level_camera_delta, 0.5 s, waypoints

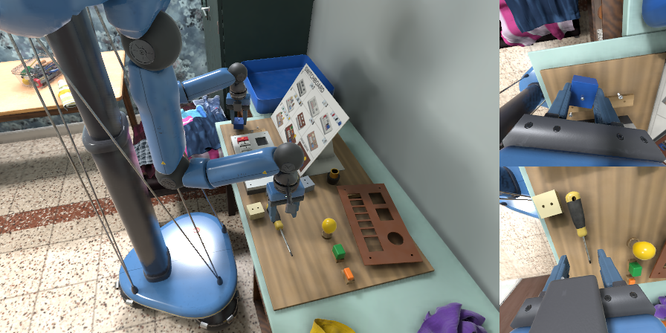R 97 762 590, 0 100 0, 97 0 24, 55. L -46 832 1146, 0 100 0, 100 0 -9, 42. Base. Camera 1681, 0 69 72, 100 0 0

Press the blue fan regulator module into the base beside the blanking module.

R500499500500501501500 L509438456499499501490 B500500500
